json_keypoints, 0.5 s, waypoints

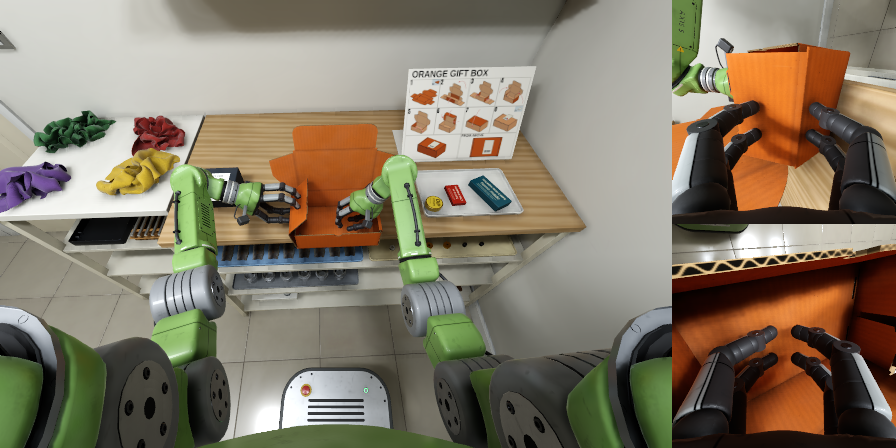R 561 -31 903, 5 47 -88, 7 88 47, 14, tips 18 -14 146, 18 16 146, -18 16 147, -18 -16 147. L 556 127 977, 5 -88 -47, -3 47 -88, 55, tips 18 35 146, 18 -35 146, -18 -35 146, -18 35 147. Base. Head 0 56. Camera 101 0 1572, 56 0 -83, 0 -100 0
{"right": {"points": [555.8, -86.8, 1009.2, 560.2, -46.0, 895.2, 562.7, -15.7, 911.3], "thumb": [18.4, -14.4, 146.4], "index": [18.4, 16.0, 146.5], "middle": [-18.4, 16.0, 146.7], "ring": [-18.4, -15.6, 147.1]}, "left": {"points": [550.5, 232.9, 1033.4, 555.2, 144.5, 944.3, 557.3, 109.6, 1010.3], "thumb": [18.2, 35.4, 146.3], "index": [18.4, -35.3, 146.3], "middle": [-18.4, -35.0, 146.3], "ring": [-18.4, 35.5, 146.6]}, "base": [0.0, 0.0, 0.000], "head": [0.001, 0.977]}

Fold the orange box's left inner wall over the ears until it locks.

{"right": {"points": [555.1, -85.9, 996.2, 557.4, -49.8, 879.4, 561.2, -8.6, 901.7], "thumb": [17.4, -27.6, 150.8], "index": [18.4, 15.6, 146.6], "middle": [-18.4, 16.3, 146.8], "ring": [-18.4, -24.0, 149.8]}, "left": {"points": [552.9, 205.6, 1045.5, 555.8, 136.1, 940.8, 558.3, 88.9, 999.1], "thumb": [18.2, 34.7, 146.0], "index": [18.4, -35.3, 147.3], "middle": [-18.4, -35.6, 146.4], "ring": [-18.4, 35.5, 146.4]}, "base": [-0.1, -0.1, -0.001]}
